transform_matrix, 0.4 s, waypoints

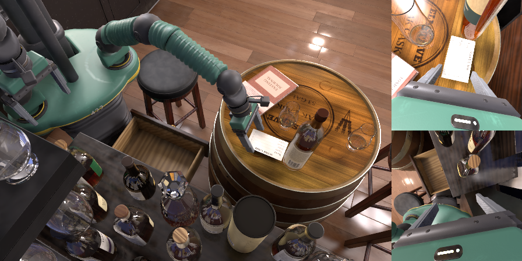R 359 -118 547, 0 0 -100, 31 -95 0, 110. L 721 349 298, 39 17 -90, 40 -92 0, 84. Base. Camera 979 -85 1172, -41 30 -86, 64 77 -4
right matrix: 0.951 0.308 -0.003 0.359 0.308 -0.951 0.001 -0.118 -0.002 -0.001 -1.000 0.547; gripper: 0.110
left matrix: 0.830 0.398 0.390 0.721 0.359 -0.917 0.172 0.349 0.427 -0.002 -0.904 0.298; gripper: 0.084
base: 0.000 0.000 0.000

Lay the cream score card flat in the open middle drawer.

right matrix: 0.951 0.308 -0.003 0.359 0.308 -0.951 0.001 -0.118 -0.002 -0.002 -1.000 0.547
left matrix: 0.829 0.398 0.392 0.724 0.359 -0.917 0.172 0.350 0.428 -0.002 -0.904 0.292
